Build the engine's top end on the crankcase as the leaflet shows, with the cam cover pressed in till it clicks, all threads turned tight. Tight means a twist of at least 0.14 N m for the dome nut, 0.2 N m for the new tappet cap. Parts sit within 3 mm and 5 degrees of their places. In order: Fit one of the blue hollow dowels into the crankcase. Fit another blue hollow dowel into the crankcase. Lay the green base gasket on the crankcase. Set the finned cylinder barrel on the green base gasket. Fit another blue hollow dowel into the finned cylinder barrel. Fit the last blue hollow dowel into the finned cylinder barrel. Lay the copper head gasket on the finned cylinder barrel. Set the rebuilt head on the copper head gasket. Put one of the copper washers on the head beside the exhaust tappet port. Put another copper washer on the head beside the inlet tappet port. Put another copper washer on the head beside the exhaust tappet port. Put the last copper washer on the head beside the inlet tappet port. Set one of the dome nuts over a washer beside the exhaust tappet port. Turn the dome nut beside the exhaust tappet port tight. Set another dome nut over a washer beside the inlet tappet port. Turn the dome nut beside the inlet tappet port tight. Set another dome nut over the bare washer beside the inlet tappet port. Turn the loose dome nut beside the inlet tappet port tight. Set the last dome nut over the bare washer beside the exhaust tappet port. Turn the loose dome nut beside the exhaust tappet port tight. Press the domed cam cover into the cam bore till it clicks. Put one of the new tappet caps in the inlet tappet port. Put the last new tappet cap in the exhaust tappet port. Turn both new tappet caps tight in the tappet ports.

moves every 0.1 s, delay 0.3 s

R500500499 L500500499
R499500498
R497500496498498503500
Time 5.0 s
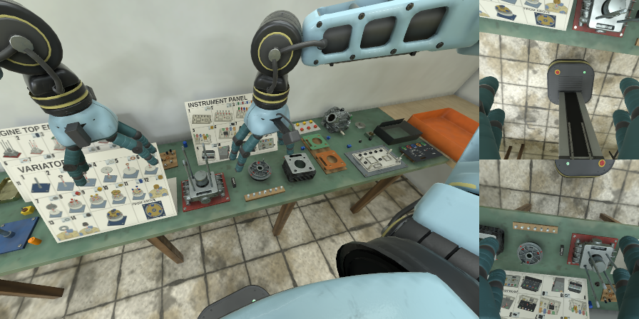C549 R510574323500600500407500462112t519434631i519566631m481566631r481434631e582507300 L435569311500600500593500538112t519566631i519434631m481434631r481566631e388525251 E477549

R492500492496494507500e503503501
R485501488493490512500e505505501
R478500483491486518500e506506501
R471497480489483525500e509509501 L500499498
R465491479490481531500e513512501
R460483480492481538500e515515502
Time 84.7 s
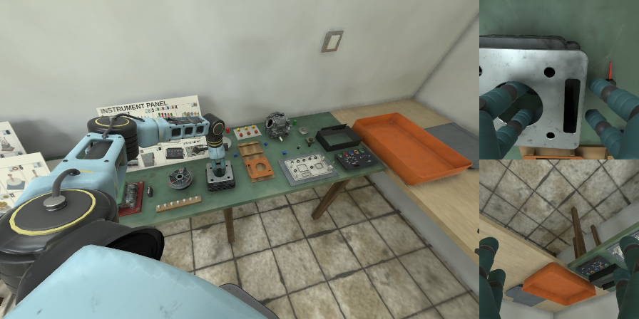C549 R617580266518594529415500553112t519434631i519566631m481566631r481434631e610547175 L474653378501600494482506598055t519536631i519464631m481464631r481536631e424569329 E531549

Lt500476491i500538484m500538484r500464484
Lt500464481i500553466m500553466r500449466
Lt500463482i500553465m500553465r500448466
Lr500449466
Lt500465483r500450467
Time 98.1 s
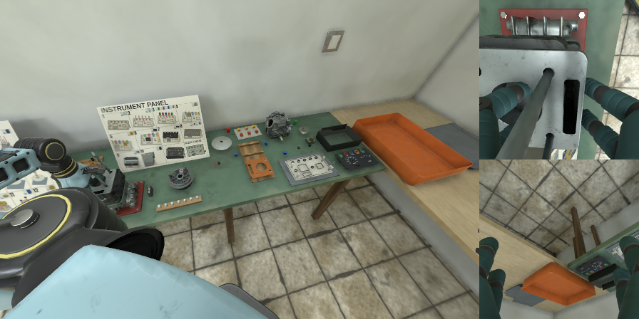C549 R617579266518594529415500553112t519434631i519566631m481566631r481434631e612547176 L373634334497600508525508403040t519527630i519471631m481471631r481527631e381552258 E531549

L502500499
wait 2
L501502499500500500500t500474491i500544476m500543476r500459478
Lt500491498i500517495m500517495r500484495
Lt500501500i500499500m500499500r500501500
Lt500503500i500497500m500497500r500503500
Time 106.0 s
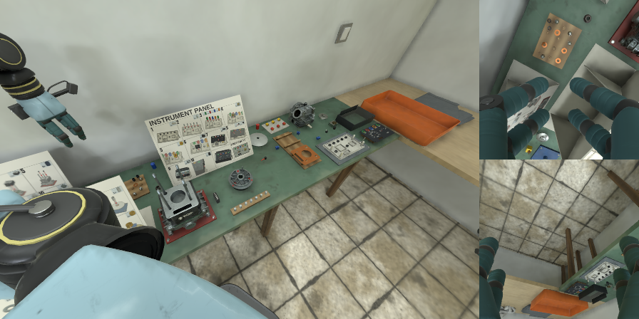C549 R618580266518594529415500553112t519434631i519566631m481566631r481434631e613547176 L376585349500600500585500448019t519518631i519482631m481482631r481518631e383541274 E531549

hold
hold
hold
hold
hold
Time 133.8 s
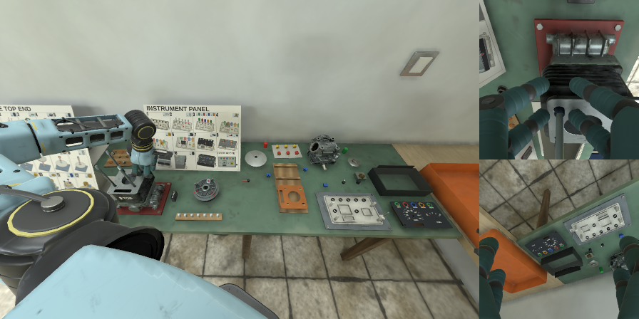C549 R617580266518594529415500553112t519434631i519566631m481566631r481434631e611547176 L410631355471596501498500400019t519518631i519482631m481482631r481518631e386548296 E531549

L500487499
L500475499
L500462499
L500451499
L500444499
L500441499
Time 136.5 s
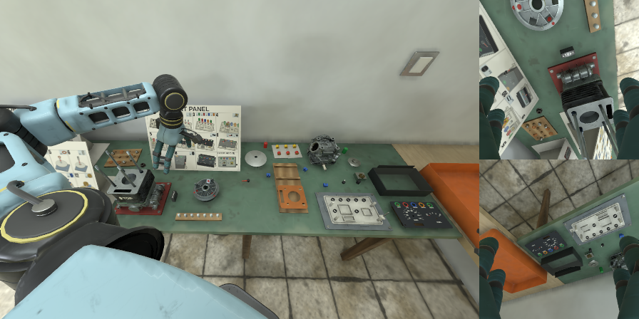C549 R617580266518594529415500553112t519434631i519566631m481566631r481434631e611547176 L446608353477597500462492408112t519566631i519434631m481434631r481566631e394552310 E531549

L563520495497520495500
L564519495497521495500
L564517495498521495500
L564516495498521494500
L564515495498520494500e549512516
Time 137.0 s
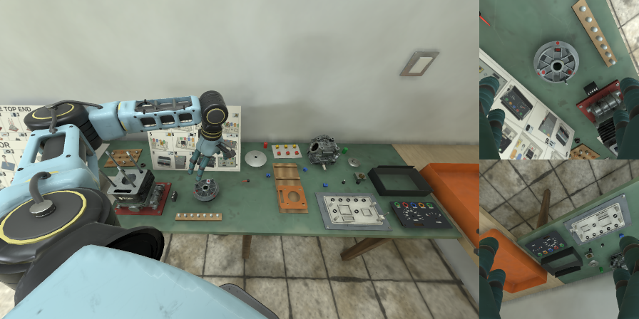C549 R617580266518594529415500553112t519434631i519566631m481566631r481434631e611547175 L474617350483599500436489424112t519566631i519434631m481434631r481566631e411558325 E531549

L564515495498520494500e552510513
L564514496499520495500e555508510
L564515496499521495500
L563517496500520495500
L561520496500520495500
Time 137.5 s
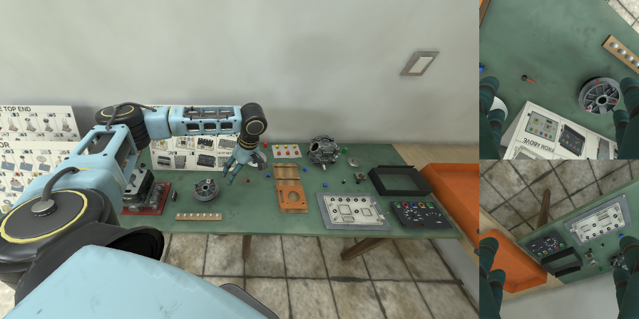C549 R617580266518594529415500553112t519434631i519566631m481566631r481434631e610547175 L503625348490599499415491449112t519566631i519434631m481434631r481566631e433564333 E531549

L557525496500519495500
L553529497500518495500
L547532497501516496500
L541534498501514496500
L532533499501512497500
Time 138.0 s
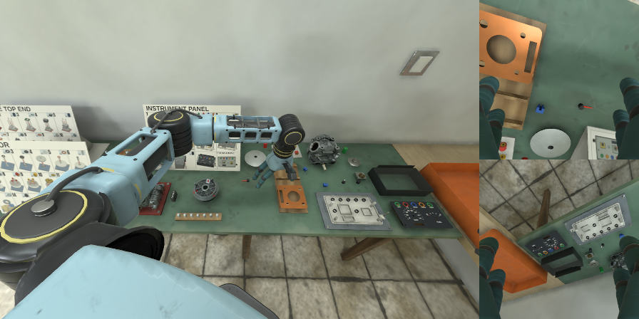C549 R617580266518594529415500553112t519434631i519566631m481566631r481434631e610547175 L533634346496600499402496480112t519566631i519434631m481434631r481566631e463570332 E531549

L524529500501510498500
L516523500502507498500
L510516500502504498500
L504510500
L500504501501501499500
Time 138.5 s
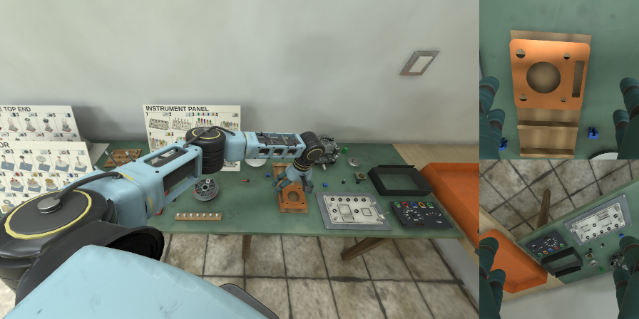C549 R617580266518594529415500553112t519434631i519566631m481566631r481434631e610547175 L549648345499600499400499499112t519566631i519434631m481434631r481566631e477575325 E531549

hold
hold
L499499500
hold
L499500499
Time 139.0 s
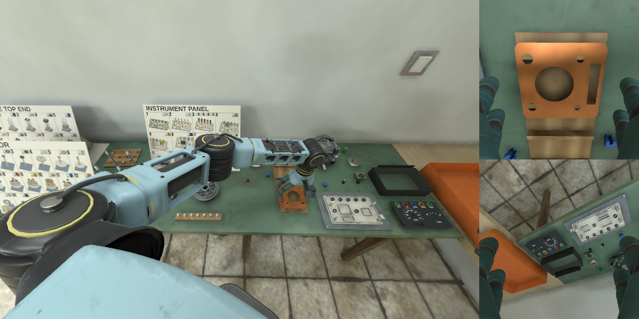C549 R617580266518594529415500553112t519434631i519566631m481566631r481434631e610547176 L552652345500600500400500503112t519566631i519434631m481434631r481566631e481577322 E531549

L498503499
L497508499
L497515500
L497521499
L497523499500499500500
L498520499
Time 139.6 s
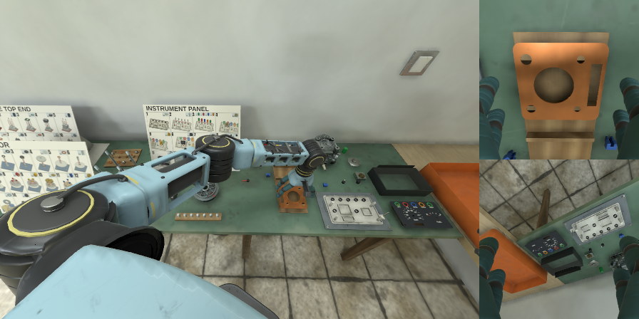C549 R617580266518594529415500553112t519434631i519566631m481566631r481434631e610547175 L552655345500600500400500503112t519566631i519434631m481434631r481566631e482578321 E531549

L498514500
L499508500
hold
L499501499
hold
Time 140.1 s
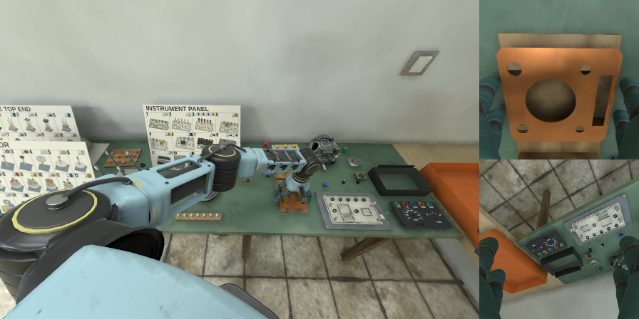C549 R617580266518594529415500553112t519434631i519566631m481566631r481434631e610547176 L551663345500600500400500502112t519566631i519434631m481434631r481566631e484581318 E531549

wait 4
L497499499
hold
L497499500
hold
hold
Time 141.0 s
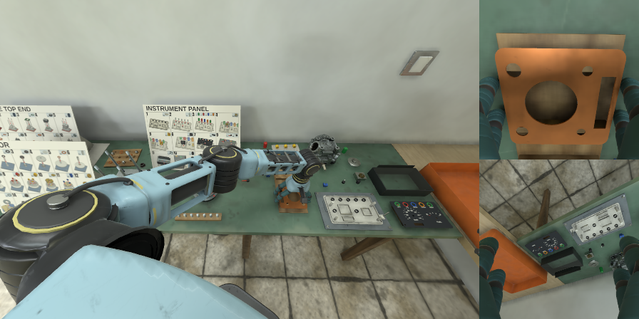C549 R617580266518594529415500553112t519434631i519566631m481566631r481434631e610547176 L551663345500600500400500502112t519566631i519434631m481434631r481566631e485581317 E531549

hold
Lt500495500i500505500m500505500r500495500
hold
Li500505500m500505500r500495500
Lt500499500i500501500r500496500
Lt500498500i500504501m500504501r500497501
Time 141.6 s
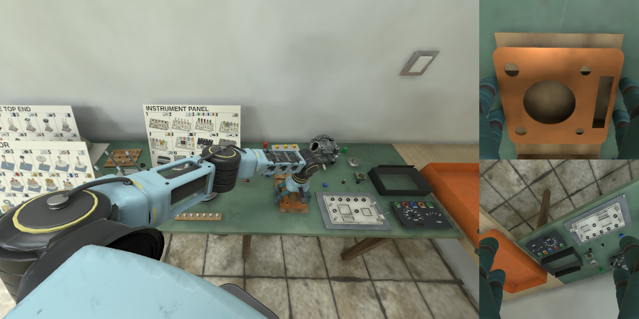C549 R617580266518594529415500553112t519434631i519566631m481566631r481434631e610547176 L551663345500600500400500502111t519564632i519436631m481436631r481564631e484581318 E531549

Lt500494502i500510503m500510503r500491503
Lt500490503i500516504m500515504r500486504
Lm500515504r500485504
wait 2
L498498499
L498496499
L498491499
L497486500500499500500e495492507
L494480499500498500500e489489512
L490474499500496500500
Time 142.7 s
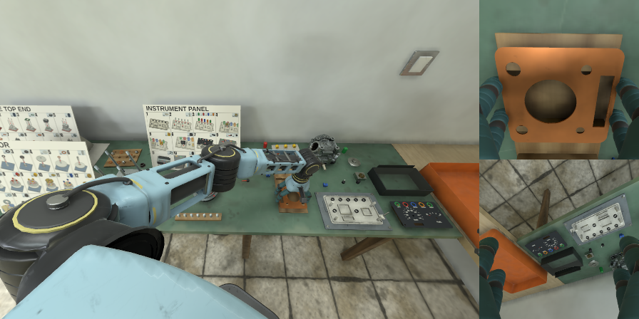C549 R617580266518594529415500553112t519434631i519566631m481566631r481434631e610547175 L551663345500600500400500502105t519561632i519439632m481439632r481561632e483581318 E531549

L485468499499494500500
L481464500500493500500
L476461499500491500500
L471460499500489500500
L465461499499487500500
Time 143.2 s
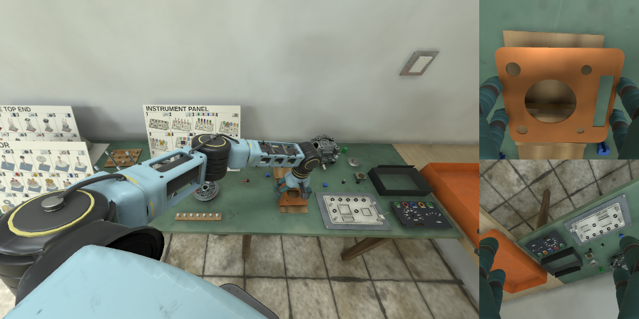C549 R617580266517594529415499553112t519434631i519566631m481566631r481434631e610547175 L548654345500600501400500498105t519561632i519439632m481439632r481561632e477577324 E531549

L461462499499486500500
L457466499499486501500e457485511
L454469500499486501500e456485508
L451473499499485501500e455485505
L449475499499485501500e452488501
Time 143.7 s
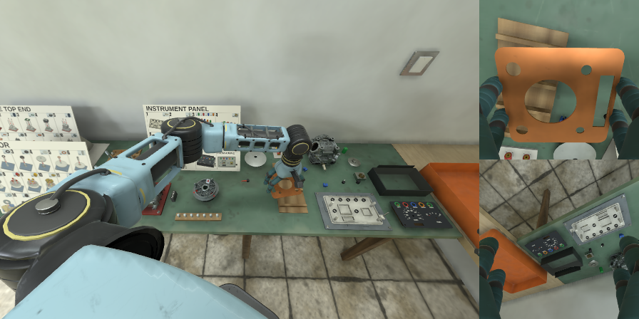C549 R617580266517594529415499553112t519434631i519566631m481566631r481434631e610547175 L536637344501600501402501481105t519561632i519439632m481439632r481561632e460571332 E531549

L448477499499485501500
L447479499499485501500
L447480499499484501500
L447481499499484501500
L447481499499484501500
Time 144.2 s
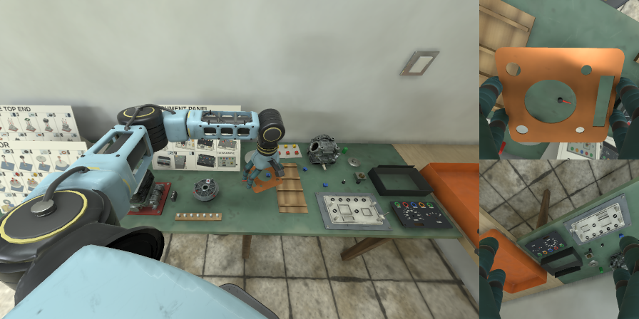C549 R617580266517594529415499553112t519434631i519566631m481566631r481434631e610547175 L513624344501600501410501457105t519561632i519439632m481439632r481561632e434564334 E531549

L446482499499484501500
L446482499499484501500
L447482499499484501500
L447482499499484501500
L447482499499484501500
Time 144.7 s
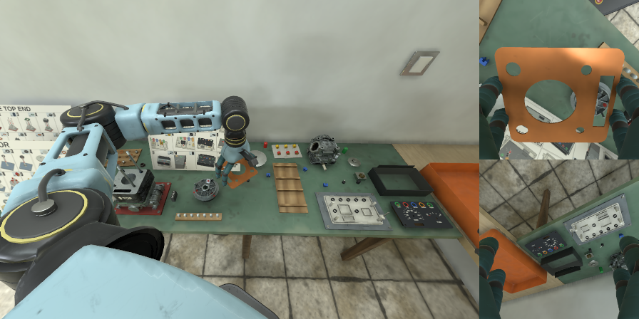C549 R617580266517594529415499553112t519434631i519566631m481566631r481434631e610547175 L492616344500600501421501439105t519561632i519439632m481439632r481561632e417560328 E531549

L446482499499484500500
L446482498500484500500
L446482499500483501500
L447483499500483501500
L447483499499483501500
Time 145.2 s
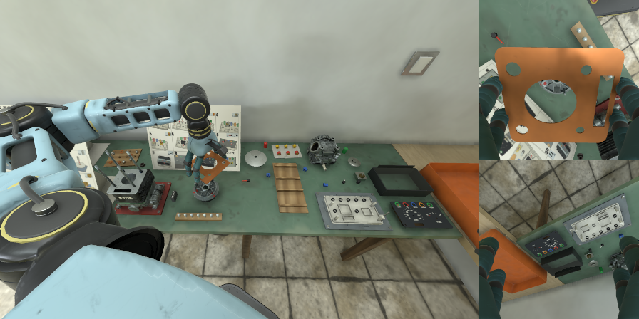C549 R617580266518594529415500553112t519434631i519566631m481566631r481434631e611547175 L466608344500600500440500420105t519561632i519439632m481439632r481561632e395552310 E531549

L446484499499483501500e481490460
L446485498500483501500e484493460
L446487498500483501500e487496462
L447490498500484501500e490494464
L448493498500485501500e493496468
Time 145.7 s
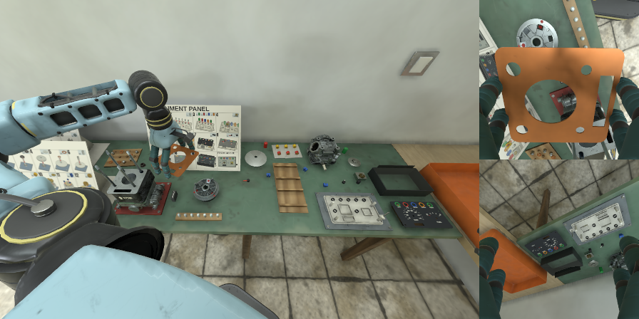C549 R617580266518594529415500553112t519434631i519566631m481566631r481434631e611547176 L445601344500600500460500408105t519561632i519439632m481439632r481561632e386547296 E531549

L453495499500486501500e495496473
L459496499500487500500
L466498499500489500500
L472500498500491501500
L480501498500494501500
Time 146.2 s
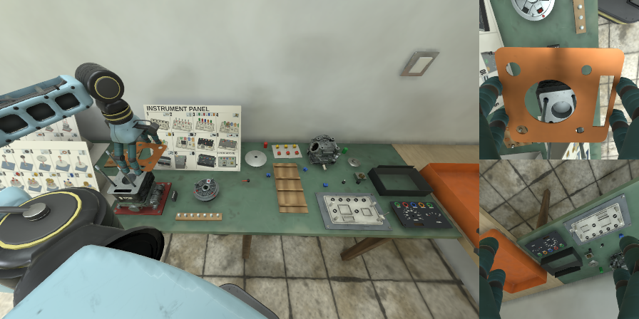C549 R617580266518594529415500553112t519434631i519566631m481566631r481434631e611547176 L422597344500600500484500401105t519561632i519439632m481439632r481561632e381545280 E531549

L486501499500496501500
L493500499500498500500
hold
hold
hold
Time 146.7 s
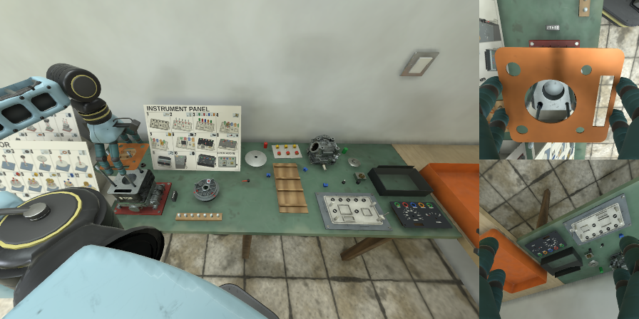C549 R617580266518594529415500553112t519434631i519566631m481566631r481434631e611547176 L410598344500600499496499400105t519561632i519439632m481439632r481561632e381544274 E531549

hold
hold
L501500499
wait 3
L497499499
L493499499
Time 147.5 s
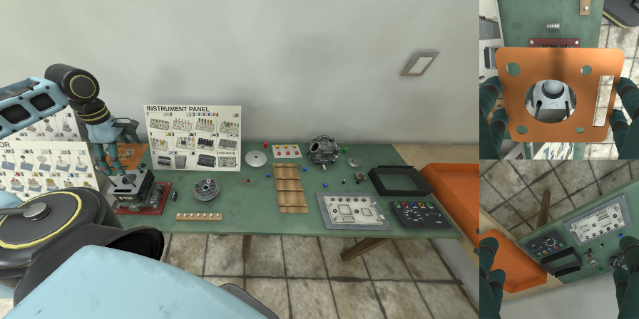C549 R617580266518594529415500553112t519434631i519566631m481566631r481434631e611547176 L410598344500600499497499400105t519561632i519439632m481439632r481561632e381544274 E531549

L488500500
L483502500
L480503500501500501500
L479504500
L479504501
L479504501
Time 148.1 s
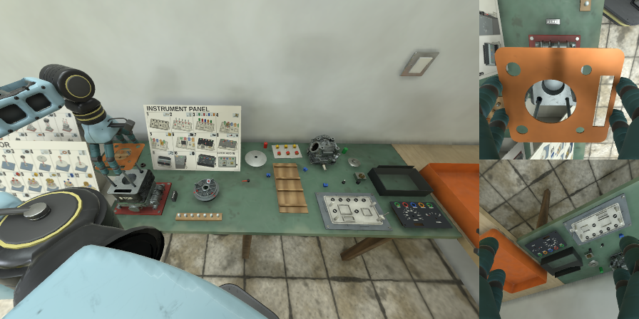C549 R617580266518594529415500553112t519434631i519566631m481566631r481434631e611547176 L406598344500600499497499400105t519561632i519439632m481439632r481561632e381543273 E531549

L483503500
L487503500
hold
L497500499
hold
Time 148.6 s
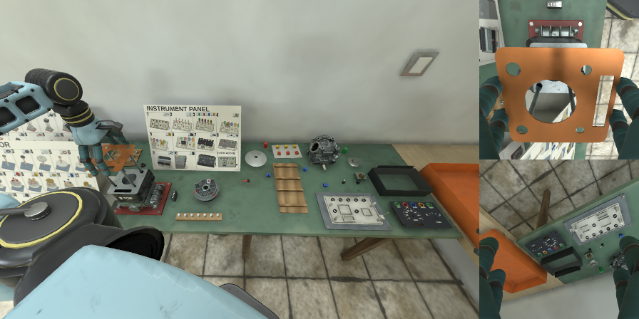C549 R617580266518594529415500553112t519434631i519566631m481566631r481434631e611547176 L397600345499600500497500400105t519561632i519439632m481439632r481561632e381543270 E531549

hold
L500502499
L500504499
L500507499
L500509499
L500510499
